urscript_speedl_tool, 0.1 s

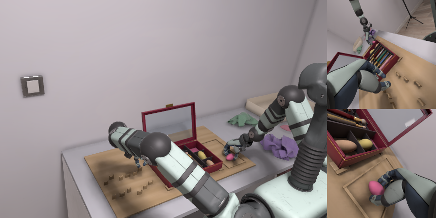R 404 795 1120, 0 100 0, -62 1 78, 38, tips 13 14 105, 18 65 105, 4 65 106, -11 65 102. L -31 704 891, 1 100 0, -85 1 -52, 4, tips 13 -27 105, 13 -51 105, 6 -36 62, -8 -34 55. Base. Camera 1670, 4 45 89, 100 -8 0

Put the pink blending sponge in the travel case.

speedl(in_tool([0.000, -0.002, 0.004, 0.00, 0.00, 0.00]), a=5) # right
rq_move(191) # right
set_thumb([0.000, 0.000, 0.000]) # right
set_index([0.000, 0.000, 0.000]) # right
set_middle([0.000, -0.010, 0.000]) # right
set_ring([0.000, 0.000, 0.000]) # right
speedl(in_tool([0.000, 0.000, 0.000, 0.00, 0.00, 0.00]), a=5) # left
rq_move(241) # left
set_thumb([0.000, 0.000, 0.000]) # left
set_index([0.000, 0.000, 0.000]) # left
set_middle([0.000, 0.000, 0.000]) # left
set_ring([0.000, 0.000, 0.000]) # left
set_base([0.000, 0.000, 0.00])
